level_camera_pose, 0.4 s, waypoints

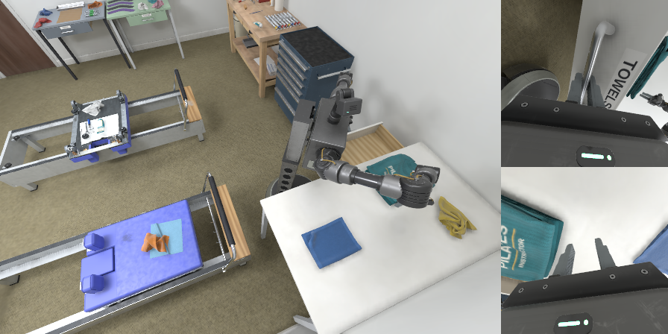R 811 1110 474, 0 100 0, -54 0 -84, 39. L 830 1382 1233, 29 53 -80, 19 -85 -49, 12. Base. Camera 2081, -2 84 54, 100 2 0
R703778369500600500446500416039 L708846558529553420519415451012 B500500500

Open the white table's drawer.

R703777369 L706846562529553421518415450000
